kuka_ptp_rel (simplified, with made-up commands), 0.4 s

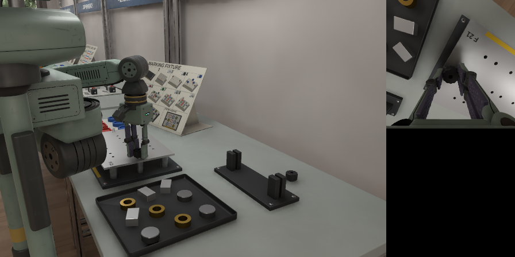R joints -101 101 59 144 58 98 112, 445 101 940, 0 -1 -100, -33 94 0, 31. Torso joints 614. Base. Camera 9 -705 1305, 59 74 -31, 78 -63 0

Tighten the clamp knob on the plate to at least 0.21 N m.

PTP_REL {A1 3.03, A2 -5.71, A3 -2.17, A4 0.27, A5 1.22, A6 5.50, A7 41.35}
GRIP(45.7)
SET_torso({t1 -1.2})
